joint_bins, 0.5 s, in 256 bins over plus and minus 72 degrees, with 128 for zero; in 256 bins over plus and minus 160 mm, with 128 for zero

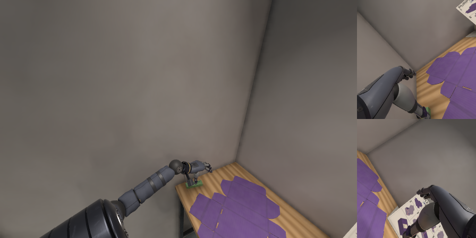R joints 8 11 -48 119 -50 -73 39, 505 -78 232, 59 -30 -75, 80 12 59, 96, tips 15 -12 123, 21 106 124, 4 106 125, -13 107 122, -28 104 102. L joints 5 40 0 97 56 -41 -18, 582 359 179, 39 -12 -91, -88 26 -41, 96, tips 15 12 123, 21 -106 124, 4 -106 125, -13 -107 122, -28 -104 102. Torso joints 826. Base. Head 47 23. Camera 113 68 775, 62 68 -38, 74 -68 0

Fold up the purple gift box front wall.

118 127 132 133 135 113 154 255 128 128 128 128 128 128 128 128 128 128 128 128 128 128 128 128 128 128 128 128 128 128 255 128 128 128 128 128 128 128 128 128 128 128 128 128 128 128 128 128 128 128 128 128
